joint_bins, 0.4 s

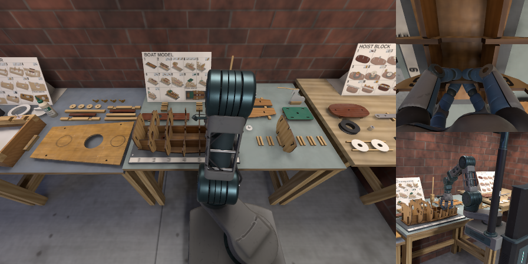R joints -41 45 13 123 0 43 40, 509 81 15, 2 -1 -100, 71 -70 2, 8, tips 0 -13 156, 13 0 156, 0 14 156, -14 0 156. Torso joints 579. Base. Head 0 52. Camera 16 163 665, 62 0 -78, 0 -100 0

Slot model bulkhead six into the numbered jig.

128 128 128 129 128 127 128 20 128 116 133 145 128 137 128 145 137 111 128 137 128 128 128 128 128 128
